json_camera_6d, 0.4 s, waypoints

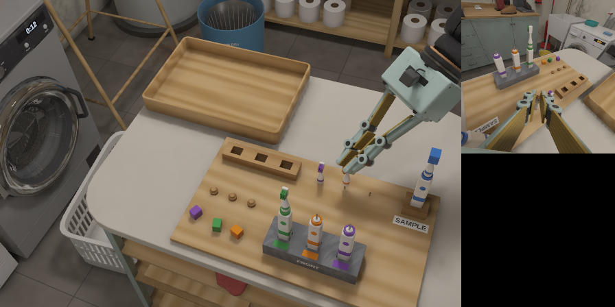R 246 15 1053, -58 72 39, -45 -68 58, 11. Camera 1839, -8 -62 -78
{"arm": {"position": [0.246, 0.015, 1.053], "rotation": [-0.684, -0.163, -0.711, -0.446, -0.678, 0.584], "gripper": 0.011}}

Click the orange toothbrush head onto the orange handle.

{"arm": {"position": [0.194, 0.012, 0.926], "rotation": [-0.500, 0.015, -0.866, -0.774, -0.455, 0.439], "gripper": 0.000}}
